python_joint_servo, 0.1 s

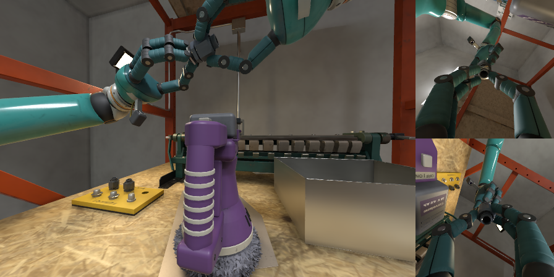R joints 79 71 -41 129 86 -33 -10, 419 0 1245, 38 89 -25, -38 40 83, 21, tips 0 -19 145, 12 18 146, -12 19 146. L joints 66 47 -36 84 -10 71 26, 438 41 1236, -39 -88 27, 87 -45 -21, 12, tips 0 15 144, 12 -15 146, -12 -14 146. Torso joints 479. Base. Camera 198 1 1105, 100 1 -1, 1 -100 0
right.servo_j([1.383, 1.237, -0.711, 2.249, 1.498, -0.573, -0.172])
right.gripper.move(0.021)
right.move_thumb(0.000, -0.019, 0.145)
right.move_index(0.012, 0.018, 0.146)
right.move_middle(-0.012, 0.019, 0.146)
left.servo_j([1.151, 0.826, -0.634, 1.463, -0.177, 1.241, 0.453])
left.gripper.move(0.012)
left.move_thumb(0.000, 0.015, 0.144)
left.move_index(0.012, -0.015, 0.146)
left.move_middle(-0.012, -0.014, 0.146)
torso.move(0.479)
base.move(0.000, 0.000, 0.000)

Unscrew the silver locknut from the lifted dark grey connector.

right.servo_j([1.393, 1.235, -0.724, 2.230, 1.546, -0.564, -0.717])
right.gripper.move(0.006)
right.move_thumb(0.000, 0.006, 0.133)
right.move_index(0.012, -0.002, 0.139)
right.move_middle(-0.012, -0.002, 0.137)
left.servo_j([1.199, 0.885, -0.758, 1.478, -0.052, 1.221, 0.858])
left.gripper.move(0.011)
left.move_thumb(0.000, 0.015, 0.145)
left.move_index(0.012, -0.015, 0.147)
left.move_middle(-0.012, -0.012, 0.146)
